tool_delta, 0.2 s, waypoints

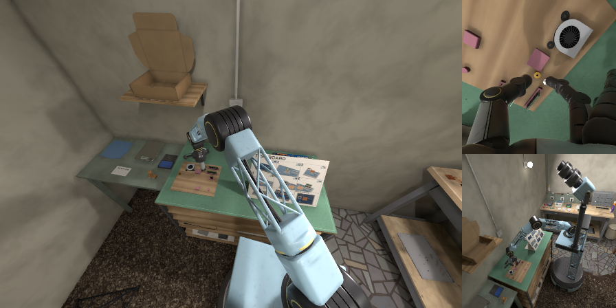R -204 868 666, 0 100 0, -34 0 94, 26, tips 0 -26 176, 30 124 157, 0 24 178, -30 125 157. Base. Head 15 48. Camera 1741, 0 74 67, 100 0 0

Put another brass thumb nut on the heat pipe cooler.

R502499503500500498501t500500500i500500500m500501500r500500501 B500500500
